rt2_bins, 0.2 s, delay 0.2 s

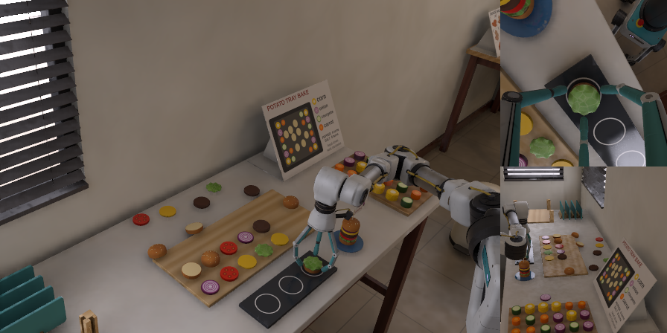R 482 -194 40, 0 0 -100, 0 100 0, 66, tips 0 -39 199, 34 20 200, -34 20 200. Base. Camera 442 1000 1113, 18 -82 -54, -96 -27 9

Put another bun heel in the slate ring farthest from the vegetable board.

0 155 138 140 128 128 128 157 128 128 128 128 128 128 128 128 128 128 128 128
